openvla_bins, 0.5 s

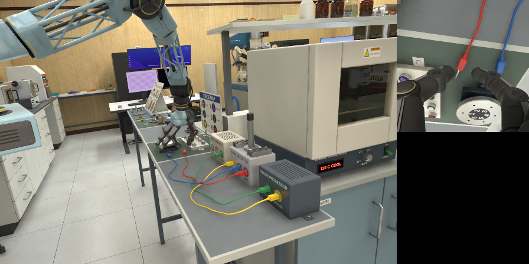R -70 53 1304, 3 92 40, -91 19 -37, 27, tips 0 -26 176, 30 125 156, 0 24 178, -30 125 157. Camera 1308, -8 -96 -27

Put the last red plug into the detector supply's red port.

129 146 133 130 128 129 46 128 128 128 128 128 128 128 128 128 128 128 128
